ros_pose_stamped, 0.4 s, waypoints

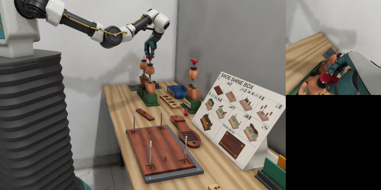R 576 -386 304, 0 0 -100, 50 87 0, 19, tips 14 28 125, 24 60 125, 6 63 126, -10 40 66, -22 39 59. Base. Camera -636 -1089 536, 80 50 -33, 53 -85 -1
pose: {position: {x: 0.5757, y: -0.3864, z: 0.3039}, orientation: {x: -0.256, y: -0.967, z: 0.000, w: 0.001}}
gripper: {position: 0.0186}
thumb: {thumb_x: 0.0138, thumb_y: 0.0280, thumb_z: 0.1246}
index: {index_x: 0.0240, index_y: 0.0600, index_z: 0.1253}
middle: {middle_x: 0.0064, middle_y: 0.0631, middle_z: 0.1262}
ring: {ring_x: -0.0095, ring_y: 0.0402, ring_z: 0.0658}
little: {little_x: -0.0215, little_y: 0.0387, little_z: 0.0594}
base: {forward: 0.0000, left: 0.0000, turn_left: 0.000}

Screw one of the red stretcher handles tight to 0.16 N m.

pose: {position: {x: 0.5752, y: -0.3858, z: 0.3032}, orientation: {x: -0.543, y: -0.840, z: 0.000, w: 0.002}}
gripper: {position: 0.0000}
thumb: {thumb_x: 0.0172, thumb_y: 0.0514, thumb_z: 0.1177}
index: {index_x: 0.0219, index_y: 0.0519, index_z: 0.1221}
middle: {middle_x: 0.0055, middle_y: 0.0507, middle_z: 0.1209}
ring: {ring_x: -0.0095, ring_y: 0.0402, ring_z: 0.0611}
little: {little_x: -0.0202, little_y: 0.0388, little_z: 0.0559}
base: {forward: -0.0002, left: 0.0000, turn_left: 0.000}
